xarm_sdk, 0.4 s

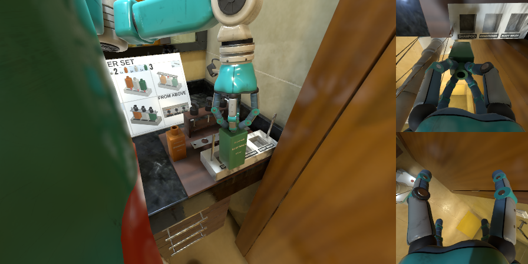R 236 -437 625, 56 -3 -83, -7 -100 0, 126, tips 0 -73 123, 72 0 123, 0 72 123, -72 0 123. L 339 266 209, 0 -18 -98, 77 63 -11, 17, tips 0 16 123, 19 0 123, 0 -15 122, -14 0 122. Base. Head 58 38. Camera 121 73 406, 42 67 -62, 85 -53 0
right.set_servo_cartesian([236.1, -437.5, 625.4, -179.7, -34.0, -4.0])
right.set_gripper_position(850)
right.move_thumb(0.0, -72.5, 123.2)
right.move_index(72.4, 0.0, 123.3)
right.move_middle(0.0, 72.4, 123.3)
right.move_ring(-72.4, 0.0, 123.3)
left.set_servo_cartesian([338.5, 266.5, 209.1, -173.5, 7.8, 130.1])
left.set_gripper_position(117)
left.move_thumb(0.0, 15.9, 122.9)
left.move_index(18.8, 0.0, 123.4)
left.move_middle(0.0, -14.9, 122.3)
left.move_ring(-13.6, 0.0, 121.8)
base.move(0.0, 0.0, 0.0)
head.move(58.0, 38.2)

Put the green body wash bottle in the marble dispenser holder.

right.set_servo_cartesian([236.1, -437.3, 625.5, -179.6, -34.0, -4.0])
left.set_servo_cartesian([453.1, 285.1, 211.3, -173.6, 7.9, 130.1])
left.set_gripper_position(17)
left.move_thumb(0.0, 5.0, 116.9)
left.move_index(-0.1, 0.0, 113.5)
left.move_middle(0.0, -0.2, 114.4)
left.move_ring(-1.1, 0.0, 115.1)
base.move(0.1, 0.0, 0.0)
